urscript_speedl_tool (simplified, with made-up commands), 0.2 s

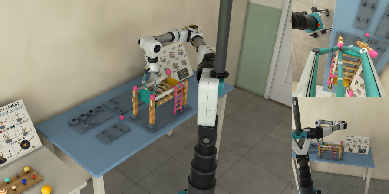R 41 1035 1761, 0 100 0, -48 0 88, 9, tips 0 -11 200, 9 6 199, -9 5 200. Base. Camera 1296, 0 52 85, 100 0 0

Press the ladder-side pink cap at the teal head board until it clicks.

speedl(in_tool([0.000, -0.003, 0.041, 0.00, 0.00, 0.00]), a=5)
rq_move(242)
set_thumb([0.000, 0.000, 0.000])
set_index([0.000, 0.000, 0.000])
set_middle([0.000, 0.000, 0.000])
set_base([0.000, 0.000, 0.00])
